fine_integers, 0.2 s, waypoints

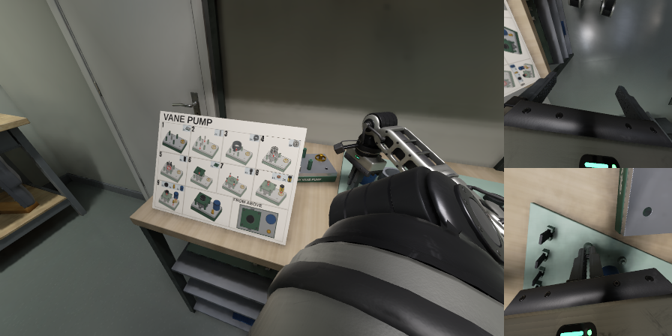R 107 -637 44, 0 0 -100, 75 -67 0, 7. L 402 39 288, 0 0 -100, 0 100 0, 110. Base. Head -52 36. Camera 94 -69 439, 50 -64 -59, -79 -62 0
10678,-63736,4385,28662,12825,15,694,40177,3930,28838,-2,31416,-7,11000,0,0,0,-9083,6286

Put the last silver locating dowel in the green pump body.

10678,-63736,5185,28656,12823,24,36,40168,3847,28795,-2,31417,-6,11000,0,12,-3,-9070,6285
